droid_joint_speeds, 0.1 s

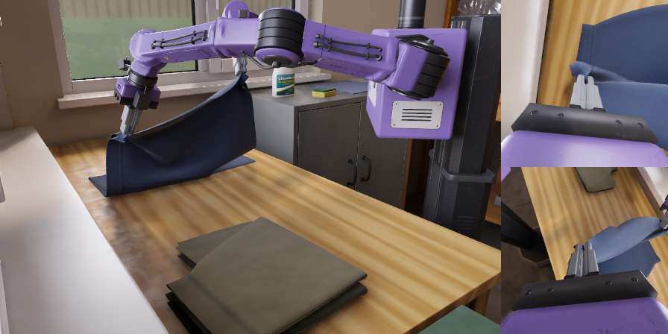R joints 91 37 109 88 94 100 -103, 499 -38 1071, -20 65 -73, 83 51 22, 4. L joints 107 24 62 54 87 70 -37, 739 215 954, 42 -6 -91, -65 -72 -25, 4. Torso joints 686. Base. Camera 240 1126 1188, 19 -93 -33, -98 -19 -2

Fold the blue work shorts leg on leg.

[0.03, -0.17, -0.03, -0.08, 0.01, 0.03, -0.05, 0.94, 0.15, 0.33, -0.09, 0.42, -0.12, -0.04, 0.25, 1.00, 0.000, 0.016, 0.000, -0.15]
